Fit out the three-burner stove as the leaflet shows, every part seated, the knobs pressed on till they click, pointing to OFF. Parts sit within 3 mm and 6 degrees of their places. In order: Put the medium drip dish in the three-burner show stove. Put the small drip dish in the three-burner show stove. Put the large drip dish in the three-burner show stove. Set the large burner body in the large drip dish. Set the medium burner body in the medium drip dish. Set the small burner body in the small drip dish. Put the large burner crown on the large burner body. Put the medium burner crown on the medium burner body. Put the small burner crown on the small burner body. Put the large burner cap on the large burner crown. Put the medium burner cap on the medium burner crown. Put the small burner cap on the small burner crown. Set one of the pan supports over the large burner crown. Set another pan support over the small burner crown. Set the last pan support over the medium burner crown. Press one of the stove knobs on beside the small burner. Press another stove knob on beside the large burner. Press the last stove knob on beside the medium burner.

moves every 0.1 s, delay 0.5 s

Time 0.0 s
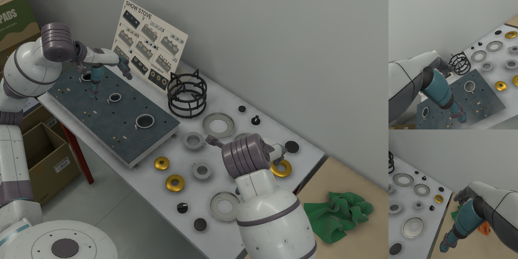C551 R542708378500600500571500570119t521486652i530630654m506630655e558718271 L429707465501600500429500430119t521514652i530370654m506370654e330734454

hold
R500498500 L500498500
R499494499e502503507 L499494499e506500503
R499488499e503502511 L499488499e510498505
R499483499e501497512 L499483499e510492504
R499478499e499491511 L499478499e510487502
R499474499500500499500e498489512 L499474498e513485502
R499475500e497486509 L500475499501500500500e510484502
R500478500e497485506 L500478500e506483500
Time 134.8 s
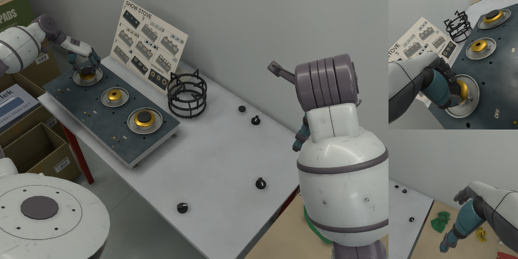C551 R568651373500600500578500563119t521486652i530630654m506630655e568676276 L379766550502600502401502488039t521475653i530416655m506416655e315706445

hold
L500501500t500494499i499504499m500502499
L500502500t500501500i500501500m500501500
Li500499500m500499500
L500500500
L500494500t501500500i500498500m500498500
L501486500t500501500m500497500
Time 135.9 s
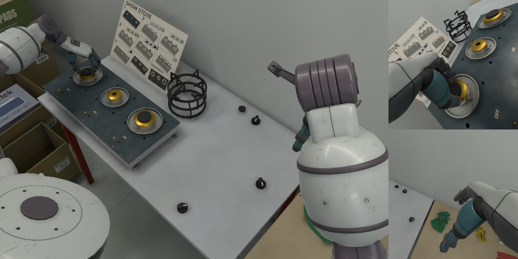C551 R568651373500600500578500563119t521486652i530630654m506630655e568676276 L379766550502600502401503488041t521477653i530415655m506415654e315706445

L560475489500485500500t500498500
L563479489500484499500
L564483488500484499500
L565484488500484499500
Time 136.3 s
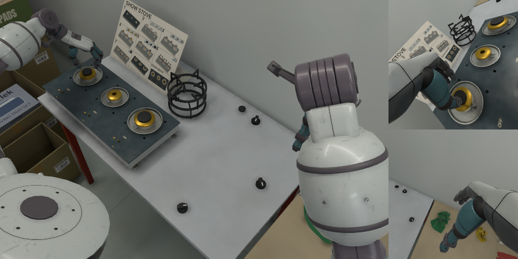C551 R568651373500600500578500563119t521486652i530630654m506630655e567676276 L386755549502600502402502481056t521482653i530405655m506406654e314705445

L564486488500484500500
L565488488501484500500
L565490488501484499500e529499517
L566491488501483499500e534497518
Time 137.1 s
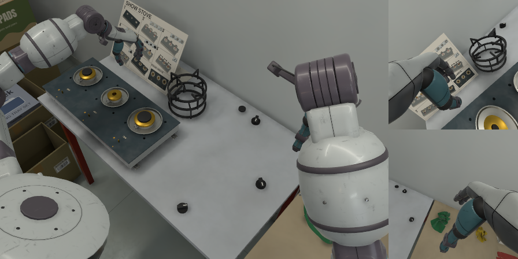C551 R568651373500600500578500563119t521486652i530630654m506630655e567676276 L438741539501600502420502440055t521480653i530404655m506404654e329705454

L566501488500483500500e557496515
L566502487500483500500
L566504488501483500500
L566507487501483501500
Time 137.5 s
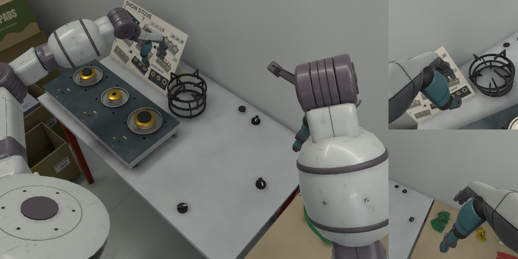C551 R568651373500600500578500563119t521486652i530630654m506630655e567676276 L465738534501600501437502423055t521480653i530404655m506404654e347705462

L565511488501484501500
L565513488501484500500e571500498
L564518488501484500500e574499494
L563521488501484500500e575501489
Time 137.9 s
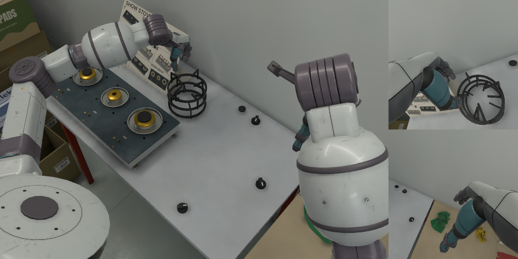C551 R568651373500600500578500563119t521486652i530630654m506630655e567676276 L492738529501600501457502410055t521480653i530404655m506404654e372704467

L560528488500484501500
L558532490500485501500
L553541490501487501500
L547547491501488500500
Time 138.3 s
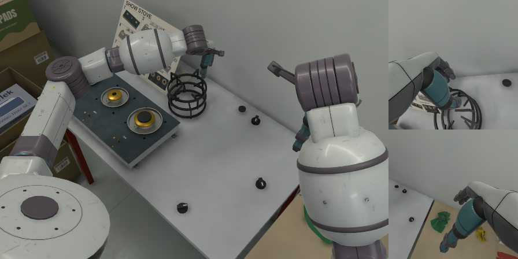C551 R568651373500600500578500563119t521486652i530630654m506630655e567676276 L519743525501600501479501402055t521480653i530404655m506404654e402703467

L536553493501490500500e551521474
L527553495501493500500e540522476
L515547497501496500500e526519484
L508539499501498500500
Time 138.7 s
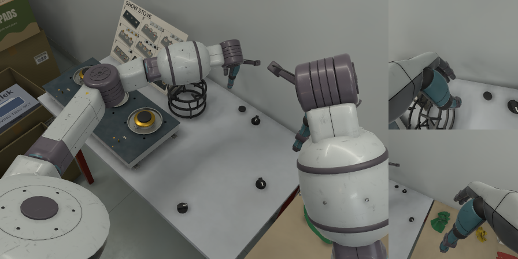C551 R568651373500600500578500563119t521486652i530630654m506630655e567676276 L543755520500600501500501400055t521480653i530404655m506404654e432708458

L502529501
L500521500
L499512500
hold
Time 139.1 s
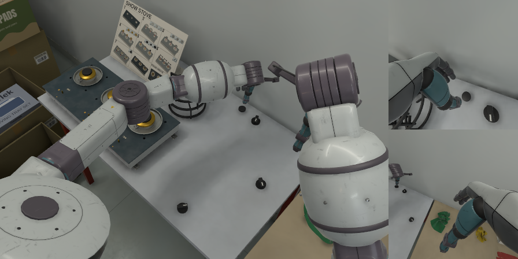C551 R568651373500600500578500563119t521486652i530630654m506630655e567676276 L555775517500600501511501401055t521480653i530404655m506404654e450716448

L500500500
hold
L500502500t500498500i500503500m500501500
L499509499t500495500i500506500m500505500
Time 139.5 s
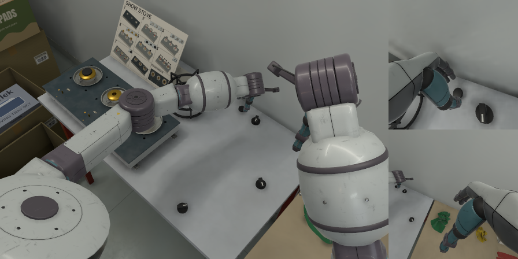C551 R568651373500600500578500563119t521486652i530630654m506630655e567676276 L556784518500600502512502401055t521480653i530404655m506404654e451721447

L498516497t500495500
L498518498t500495500i500506500m500505500
L500515499t500496500i500506500m500504500
L501508500t500496500i500506500m500504500
Lt500496500i500506500m500504501
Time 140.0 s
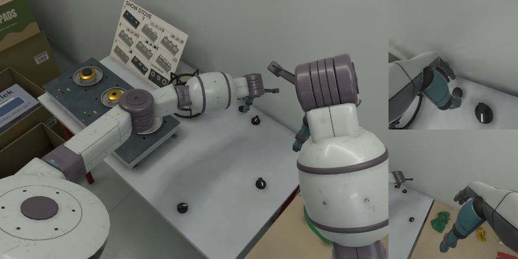C551 R568651373500600500578500563119t521486652i530630654m506630655e567676276 L556785518500600502512502401051t521478653i530407655m506406654e451721447

Lt501496500i500506500m500504500
Lt501495500i500506500m500505500
Lt500495500i500507500m500506500
Lt500494500i500507500m500505500
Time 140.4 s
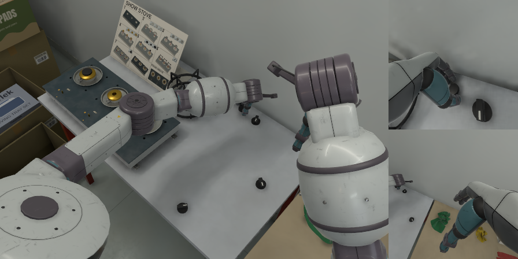C551 R568651373500600500578500563119t521486652i530630654m506630655e567676276 L555791517500600502512502401039t521473653i530415655m506412654e451724446

Lt500499500i500501500m500505500
Lm500505500
Li499500499m500502500
Lt501492498i499508498m500500499
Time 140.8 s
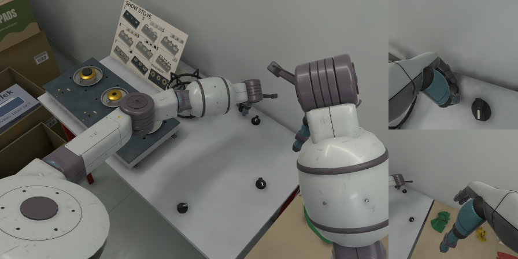C551 R568651373500600500578500563119t521486652i530630654m506630655e567676276 L555791517500600501512501401030t521470654i530421655m506418655e451724446

Lt501488498i500510498m500501499
Lt501485497i500511497m500503498
L499500501
L499498501
L500493501t501488498i499508498
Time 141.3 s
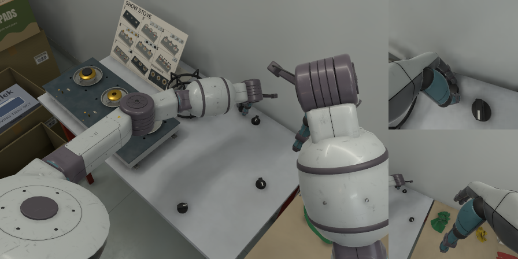C551 R568651373500600500578500563119t521486652i530630654m506630655e568676276 L555791517500600501512501401028t521470654i530422655m506422655e451724446

L500488500t502490498i499507498m500502500
L500483499
L500483499i500508498
L501488500t501489498i500509498
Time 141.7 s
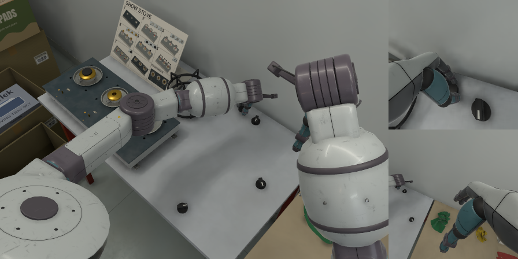C551 R568651373500600500578500563119t521486652i530630654m506630655e567676276 L555791517500600501512501401025t521469653i530424655m505422654e451724446

L500496500t501487497i500510497
Lt501486497m501503498
hold
L500499500t502487497
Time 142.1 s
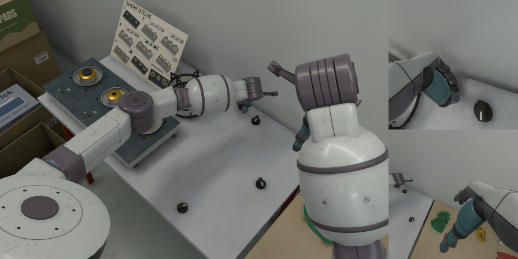C551 R568651373500600500578500563119t521486652i530630654m506630655e567676276 L555786517500600502512502401026t521469654i530424655m505422655e450722447

L500492500
L499482500e498488503
L495466500e492480508
L489453500e483477512
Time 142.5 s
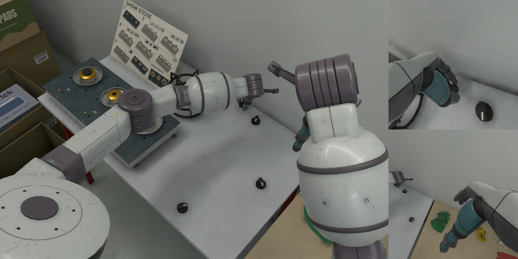C551 R568651373500600500578500563119t521486652i530630654m506630655e567676276 L555784517500600502512502401025t520469653i531424655m506422654e450721447

L478447500e472476518
L468447500500501500500e460477522
L457453501e450480524
L450460501499502500500e444484524
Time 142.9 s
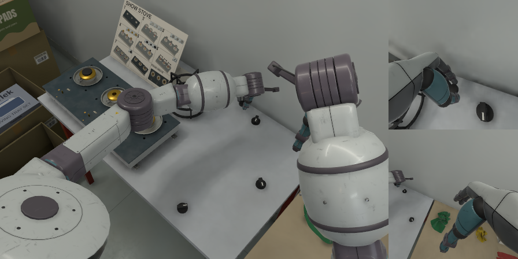C551 R568651373500600500578500563119t521486652i530630654m506630655e567676276 L555779517500600502512502401025t520469653i531424655m506422654e449717449

L445468501499502501500t503487497e439487521
L441474501499502501500e439490519
L439480500499502501500e436493515
L437485500499502501500e434497511
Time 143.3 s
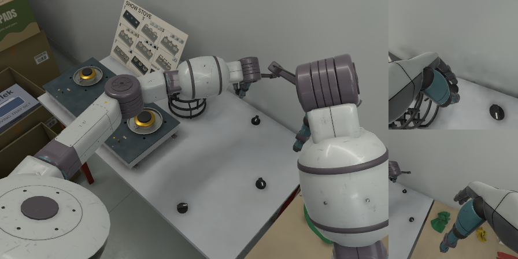C551 R568651373500600500578500563119t521486652i530630654m506630655e568676276 L545758517500600503511503401025t520469653i531424655m506422654e433708458

L436488501499502500500e436497508
L435493501499502501500e433500504
L435497501499502501500e435502501
L436498501499502500500e435501497
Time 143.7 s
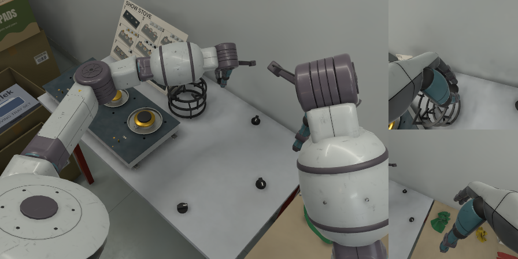C551 R568651373500600500578500563119t521486652i530630654m506630655e568677276 L523746517501600503508503400025t521469653i531424655m506422654e408704466

L434503500499502501500e434502493
L435502500500502501500e434501489
L435506500500502501500e436503486
L436508500499503500500e436503482
